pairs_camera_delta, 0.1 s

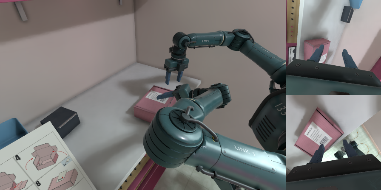R 157 -75 812, -5 79 61, 90 -23 37, 60. L 85 37 629, -76 18 63, -47 -82 -33, 60. Base. Camera 1359, -2 -81 -58

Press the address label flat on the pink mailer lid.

R: position x=+26 y=-32 z=+6 rotation rx=-0.1 ry=+0.1 rz=-0.2 | L: position x=+0 y=+0 z=+0
